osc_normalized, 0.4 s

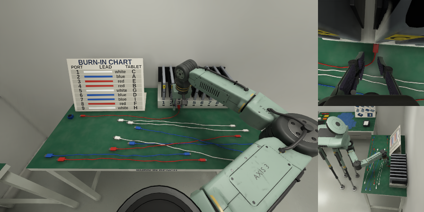R 752 -106 870, 21 1 -98, 6 -100 1, 33. Base. Head 0 43. Camera 238 0 1352, 73 0 -69, 0 -100 0

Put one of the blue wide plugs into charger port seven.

[-0.242, 0.410, 0.098, -0.017, 0.032, 0.665, 0.45, 0.000, 0.000, 0.000, 0.000, 0.000]
